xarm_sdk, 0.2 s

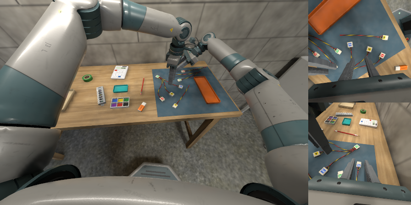R 770 -73 884, -9 70 -71, 99 12 0, 38. L 627 -59 910, 0 1 -100, -95 31 0, 40. Base. Camera 132 5 1313, 62 5 -79, 8 -100 0
right.set_servo_cartesian([770.0, -73.4, 884.4, -180.0, -45.1, 97.1])
right.set_gripper_position(252)
left.set_servo_cartesian([626.7, -59.2, 909.8, 179.8, 0.3, -108.2])
left.set_gripper_position(267)
base.move(0.0, 0.0, 0.0)

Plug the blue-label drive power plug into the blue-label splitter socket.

right.set_servo_cartesian([769.7, -73.4, 880.7, -179.9, -45.1, 96.8])
left.set_servo_cartesian([626.7, -59.2, 909.9, 179.8, 0.3, -108.2])
base.move(0.0, 0.1, 0.0)
